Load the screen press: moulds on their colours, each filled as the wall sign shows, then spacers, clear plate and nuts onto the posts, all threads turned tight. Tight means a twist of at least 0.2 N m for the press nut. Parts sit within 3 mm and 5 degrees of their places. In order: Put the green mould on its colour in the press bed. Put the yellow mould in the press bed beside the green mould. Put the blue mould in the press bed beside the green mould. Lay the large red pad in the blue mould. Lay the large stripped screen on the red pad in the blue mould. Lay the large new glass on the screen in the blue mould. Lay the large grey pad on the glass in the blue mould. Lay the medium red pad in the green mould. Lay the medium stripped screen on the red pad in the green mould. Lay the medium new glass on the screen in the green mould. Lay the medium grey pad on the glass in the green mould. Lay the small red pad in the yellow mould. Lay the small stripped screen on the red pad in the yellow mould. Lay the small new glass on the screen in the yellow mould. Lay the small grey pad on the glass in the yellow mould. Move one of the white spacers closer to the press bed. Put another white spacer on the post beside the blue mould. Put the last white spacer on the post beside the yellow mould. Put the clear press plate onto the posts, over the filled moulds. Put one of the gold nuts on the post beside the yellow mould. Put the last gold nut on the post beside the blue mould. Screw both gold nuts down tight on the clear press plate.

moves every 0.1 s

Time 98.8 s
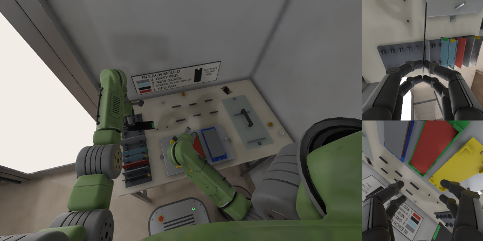C558 R502678337506577563444555438074t518454646i518545647m482545647r482455646e558635248 L439667353498599484511484402000t518507644i518495643m482494643r482506644e446608287 E485558

R462481497526480477500 L555495492489511499500
R461483494526482476500 L552495486490510498500
R462486493524485476500e492504510 L547494483490509498500e521483508
R471489494518490482500 L535495484492507498500
R481493495511495488500 L522496489495504498500
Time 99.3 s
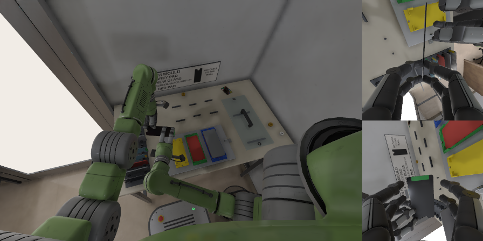C558 R483670335508541591491591460074t518454646i518545647m482545647r482455646e552638256 L465665347496594466494466406000t518507644i518495643m482494643r482506644e457601292 E485558

R491497497505498494500 L510498494
R497499499502499498500 L502498498499501499500
hold
hold
L500500498
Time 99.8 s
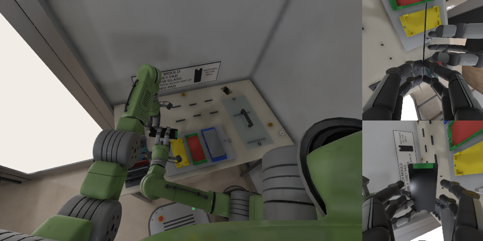C558 R481669335508536593497593464074t518454646i518545647m482545647r482455646e550638257 L467665346497593464491464407000t518507644i518495643m482494643r482506644e458600292 E485558

hold
hold
R500500500
R500501502499501500500
R500503505498501500500
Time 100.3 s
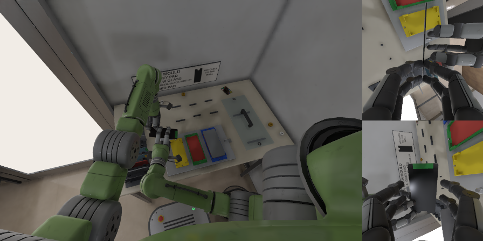C558 R481669336509537593496593463074t518454646i518545647m482545647r482455646e550638257 L467665346497593464491464407000t518507644i518495643m482494643r482506644e458600292 E485558

R501503507498501501500 L500499499
R501504508
R501503508499500500500t500502500i500499500m500498500r500502500
R501502505t500504500i500494500m500494500r500506500
R500501502t500502500i500499500m500498500r500502500
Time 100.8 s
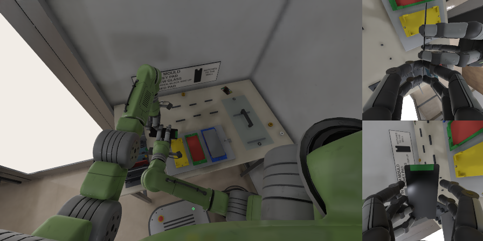C558 R482671340509539592496592461069t518457646i518542647m482542647r482458646e548639257 L467665346497593464491464407000t518507644i518495643m482494643r482506644e458600292 E485558

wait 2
Rt500503500i500497500m500497500r500503500
Rt500505500i500495500m500495500r500505500
Rt500505500r500505500
Rt500505500i500495500m500495500r500505500
Rt500503500m500495500r500505500
Ri500495500m500494500
